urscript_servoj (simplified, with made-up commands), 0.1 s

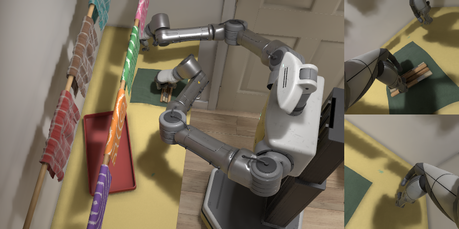R joints 36 49 -32 84 44 -61 26, 749 -411 802, 0 0 -100, 100 5 0, 11, tips 17 31 122, 18 70 124, 7 47 80, -11 44 71. L joints 82 -3 -94 80 44 -85 116, 568 -244 798, 0 0 -100, -99 -11 0, 10, tips 17 -32 122, 18 -70 123, 7 -47 80, -11 -43 71. Torso joints 676. Base. Camera 265 745 2441, 13 -46 -88, -96 -27 0
right: servoj([0.6348, 0.8566, -0.5544, 1.4658, 0.7638, -1.0590, 0.4571])
right: rq_move(229)
right: set_thumb([0.017, 0.031, 0.122])
right: set_index([0.018, 0.070, 0.124])
right: set_middle([0.007, 0.047, 0.080])
right: set_ring([-0.011, 0.044, 0.071])
left: servoj([1.4280, -0.0512, -1.6429, 1.4038, 0.7646, -1.4789, 2.0187])
left: rq_move(230)
left: set_thumb([0.017, -0.032, 0.122])
left: set_index([0.018, -0.070, 0.123])
left: set_middle([0.007, -0.047, 0.080])
left: set_ring([-0.011, -0.043, 0.071])
set_torso([0.676])
set_base([0.000, 0.000, 0.0000])

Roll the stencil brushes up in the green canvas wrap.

right: servoj([0.6356, 0.8569, -0.5545, 1.4668, 0.7637, -1.0608, 0.4578])
right: set_thumb([0.016, 0.031, 0.122])
right: set_middle([0.007, 0.047, 0.079])
left: servoj([1.4432, -0.0131, -1.6435, 1.4670, 0.7718, -1.4843, 2.0244])
left: rq_move(229)
left: set_thumb([0.016, -0.033, 0.122])
left: set_middle([0.007, -0.047, 0.079])
set_torso([0.675])
